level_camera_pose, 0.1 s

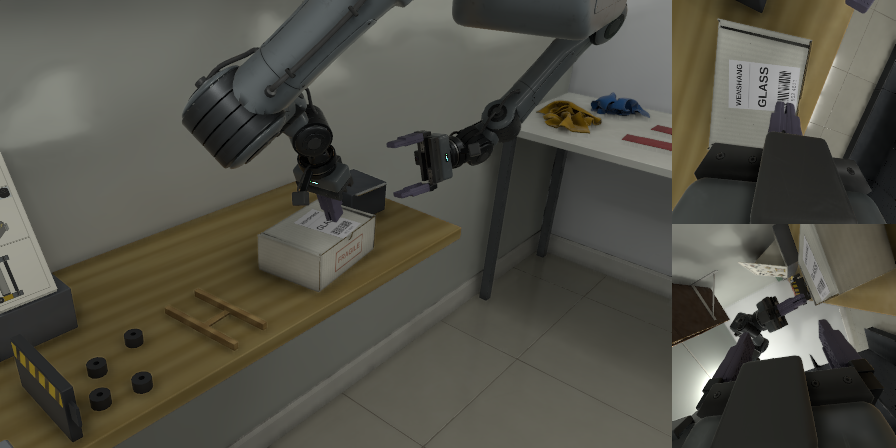R 141 483 1196, -84 7 -54, 19 97 -16, 94. L 10 534 1093, 23 91 36, 84 0 -54, 2. Base. Camera 660, 1 46 89, 100 -3 0
R535621549416507446519597484094 L503633523523591536584500446002 B500500500

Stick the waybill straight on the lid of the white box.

L501625516523591536584500446042
